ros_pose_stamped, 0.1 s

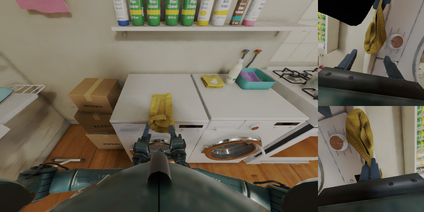R 432 -67 868, 99 13 -4, 4 -1 100, 4. L 416 56 860, 98 -18 -4, -4 -1 -100, 73. Base. Head 0 45. Camera 111 0 1359, 71 0 -71, 0 -100 0
right_pose: {position: {x: 0.4321, y: -0.0669, z: 0.8681}, orientation: {x: 0.478, y: 0.538, z: 0.525, w: 0.454}}
right_gripper: {position: 0.0038}
left_pose: {position: {x: 0.4159, y: 0.0564, z: 0.8595}, orientation: {x: -0.466, y: 0.549, z: -0.537, w: 0.440}}
left_gripper: {position: 0.0731}
base: {forward: 0.0000, left: 0.0000, turn_left: 0.000}
head: {pan: 0.000, tilt: 0.784}

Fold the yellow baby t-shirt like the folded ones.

right_pose: {position: {x: 0.4320, y: -0.0669, z: 0.8681}, orientation: {x: 0.478, y: 0.538, z: 0.526, w: 0.454}}
right_gripper: {position: 0.0010}
left_pose: {position: {x: 0.4249, y: 0.0479, z: 0.8567}, orientation: {x: -0.466, y: 0.549, z: -0.538, w: 0.438}}
base: {forward: 0.0002, left: 0.0001, turn_left: 0.000}
